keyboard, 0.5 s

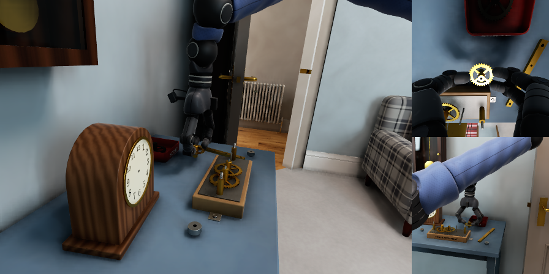R -12 253 636, -1 100 0, 32 0 95, 39, tips 0 -31 159, 15 31 160, -15 30 160. Base. Camera 299, 2 32 95, 100 -7 0

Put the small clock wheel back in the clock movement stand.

> d1 r18 s2 e7 x15
